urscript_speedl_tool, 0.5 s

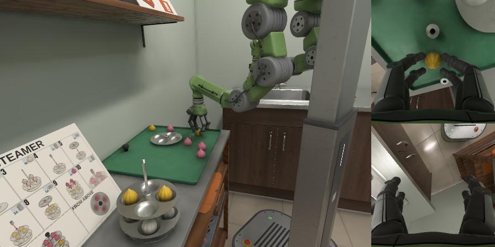R 438 278 1453, 0 100 0, -73 0 -69, 126, tips 18 -74 147, 18 74 147, -18 74 147, -18 -74 147. L 51 450 1154, 0 100 0, -74 0 67, 31, tips 18 23 146, 18 -23 146, -18 -23 146, -18 24 146. Base. Camera 490, -2 33 94, 100 5 0

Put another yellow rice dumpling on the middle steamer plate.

speedl(in_tool([0.000, 0.000, 0.000, 0.00, 0.00, 0.00]), a=5) # right
rq_move(0) # right
set_thumb([0.000, 0.000, 0.000]) # right
set_index([0.000, 0.000, 0.000]) # right
set_middle([0.000, 0.000, 0.000]) # right
set_ring([0.000, 0.000, 0.000]) # right
speedl(in_tool([0.000, -0.001, 0.016, 0.00, 0.00, 0.00]), a=5) # left
rq_move(192) # left
set_thumb([0.000, 0.000, 0.000]) # left
set_index([0.000, 0.000, 0.000]) # left
set_middle([0.000, 0.000, 0.000]) # left
set_ring([0.000, 0.000, 0.000]) # left
set_base([0.000, 0.000, 0.000])
